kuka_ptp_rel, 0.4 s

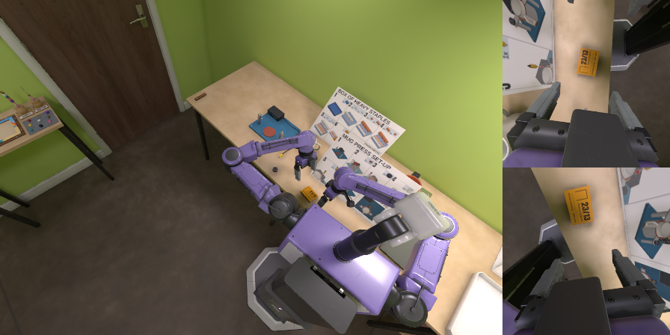R joints 106 -3 85 98 -45 -99 53, 320 131 130, 0 0 -100, 97 -22 0, 94. L joints 136 92 50 128 -36 -106 -32, 359 292 134, -8 -33 -94, -97 23 0, 94. Torso joints 666. Base. Camera -278 152 1145, 40 31 -86, 67 -74 5

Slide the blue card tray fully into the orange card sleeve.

END
